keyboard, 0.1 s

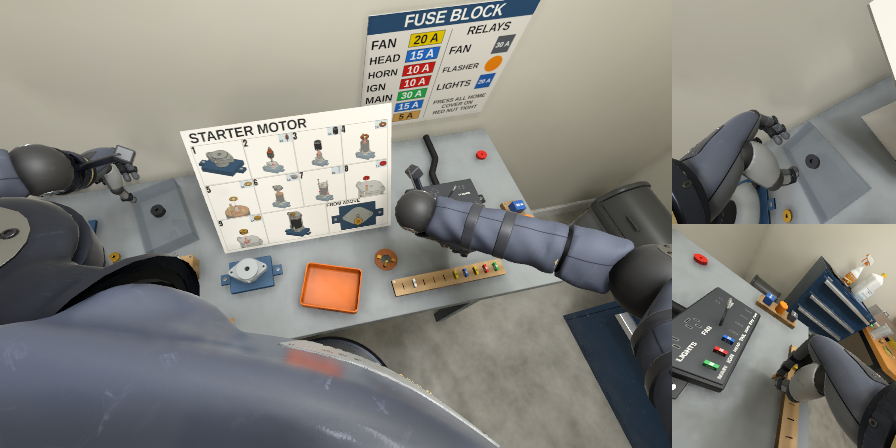R 258 644 280, 9 100 0, 99 -9 8, 0, tips 15 39 124, 17 53 125, 7 44 66, -10 40 59, -21 40 54. L -440 548 369, 0 100 0, 32 0 -95, 44, tips 15 -17 124, 23 -77 125, 6 -76 125, -10 -40 66, -21 -39 60. Base. Head 23 63. Camera 708, 0 89 45, 100 0 0

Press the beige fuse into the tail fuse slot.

R> d11 r2 w20
